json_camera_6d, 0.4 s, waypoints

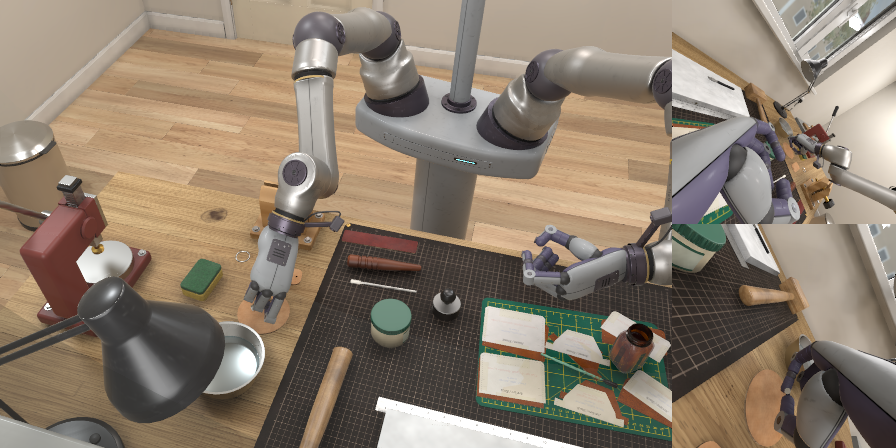R -133 148 1097, -39 66 64, -8 67 -74, 0, tips 17 41 112, 24 59 114, 5 32 78, -11 27 70. L 302 35 986, -74 -40 54, 65 -65 39, 6, tips 17 -31 113, 25 -71 115, 6 -36 98, -11 -31 88. Camera 900, -2 -70 -71
{"right": {"position": [-0.133, 0.148, 1.097], "rotation": [0.919, 0.337, 0.205, -0.081, 0.669, -0.739], "gripper": 0.000, "thumb": [0.017, 0.041, 0.112], "index": [0.024, 0.059, 0.114], "middle": [0.005, 0.032, 0.078], "ring": [-0.011, 0.027, 0.070]}, "left": {"position": [0.302, 0.035, 0.986], "rotation": [-0.195, -0.640, -0.743, 0.645, -0.654, 0.394], "gripper": 0.006, "thumb": [0.017, -0.031, 0.113], "index": [0.025, -0.071, 0.115], "middle": [0.006, -0.036, 0.098], "ring": [-0.011, -0.031, 0.088]}}

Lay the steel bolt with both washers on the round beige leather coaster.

{"right": {"position": [-0.136, 0.157, 1.106], "rotation": [0.919, 0.338, 0.202, -0.083, 0.668, -0.740], "gripper": 0.000, "thumb": [0.017, 0.045, 0.110], "index": [0.024, 0.054, 0.110], "middle": [0.005, 0.032, 0.078], "ring": [-0.011, 0.028, 0.071]}, "left": {"position": [0.302, 0.035, 0.986], "rotation": [-0.195, -0.640, -0.743, 0.645, -0.654, 0.394], "gripper": 0.006, "thumb": [0.017, -0.031, 0.113], "index": [0.025, -0.072, 0.115], "middle": [0.005, -0.036, 0.097], "ring": [-0.011, -0.031, 0.088]}}
